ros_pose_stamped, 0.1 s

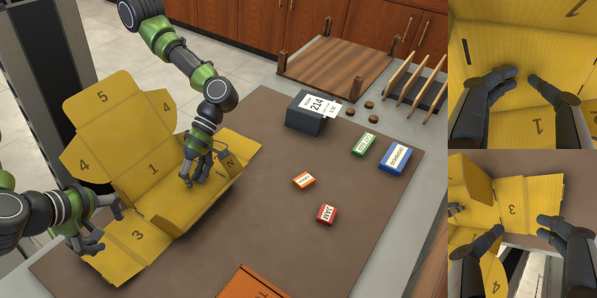R 525 -160 114, -5 34 -94, 19 -92 -34, 49, tips 0 -37 146, 12 29 145, -12 29 145. L 478 102 34, 5 -24 -97, 19 -95 24, 15, tips 0 17 146, 12 -15 146, -12 -15 146. Base. Camera 995 -259 733, -54 49 -68, 67 74 0
right_pose: {position: {x: 0.5249, y: -0.1604, z: 0.1140}, orientation: {x: -0.980, y: -0.097, z: 0.006, w: 0.173}}
right_gripper: {position: 0.0489}
right_thumb: {thumb_x: 0.0000, thumb_y: -0.0369, thumb_z: 0.1458}
right_index: {index_x: 0.0115, index_y: 0.0291, index_z: 0.1451}
right_middle: {middle_x: -0.0115, middle_y: 0.0290, middle_z: 0.1454}
left_pose: {position: {x: 0.4781, y: 0.1016, z: 0.0338}, orientation: {x: 0.988, y: 0.100, z: 0.013, w: 0.121}}
left_gripper: {position: 0.0149}
left_thumb: {thumb_x: 0.0000, thumb_y: 0.0166, thumb_z: 0.1457}
left_index: {index_x: 0.0115, index_y: -0.0153, index_z: 0.1460}
left_middle: {middle_x: -0.0115, middle_y: -0.0154, middle_z: 0.1460}
base: {forward: 0.0000, left: 0.0000, turn_left: 0.000}

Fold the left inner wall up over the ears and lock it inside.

right_pose: {position: {x: 0.5327, y: -0.1936, z: 0.0724}, orientation: {x: -0.981, y: -0.098, z: 0.017, w: 0.167}}
right_gripper: {position: 0.0577}
right_thumb: {thumb_x: 0.0000, thumb_y: -0.0383, thumb_z: 0.1457}
right_index: {index_x: 0.0115, index_y: 0.0362, index_z: 0.1462}
right_middle: {middle_x: -0.0115, middle_y: 0.0362, middle_z: 0.1463}
left_pose: {position: {x: 0.4766, y: 0.1014, z: 0.0216}, orientation: {x: 0.987, y: 0.099, z: 0.011, w: 0.123}}
left_gripper: {position: 0.0293}
left_index: {index_x: 0.0115, index_y: -0.0304, index_z: 0.1506}
left_middle: {middle_x: -0.0115, middle_y: -0.0295, middle_z: 0.1505}
base: {forward: 0.0000, left: -0.0001, turn_left: 0.000}
